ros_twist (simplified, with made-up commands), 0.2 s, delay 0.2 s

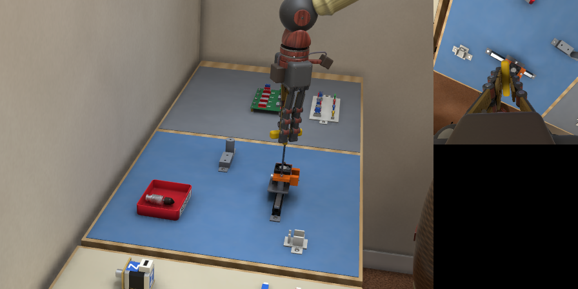R 502 273 187, 1 1 -100, 72 -69 0, 14. Camera 54 1682 844, 36 -83 -43, -91 -42 4

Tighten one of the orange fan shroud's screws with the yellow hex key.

twist: {linear: {x: 0.000, y: 0.003, z: -0.002}, angular: {x: 0.00, y: 0.00, z: -2.20}}
gripper: {position: 0.000}
